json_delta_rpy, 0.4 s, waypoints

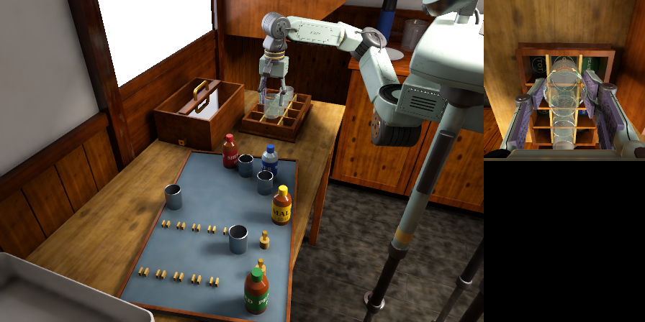R 633 -7 130, 0 0 -100, 98 21 0, 54. Base. Camera 120 952 665, 45 -67 -59, -83 -55 -1

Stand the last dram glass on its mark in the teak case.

{"arm": {"position": {"x": 0.0, "y": 0.0, "z": -5.0}, "rotation": {"roll": 0.1, "pitch": -0.1, "yaw": 0.0}, "grip": 0.42}, "base": {"forward": 0.1, "left": -0.1, "turn_left": 0.0}}
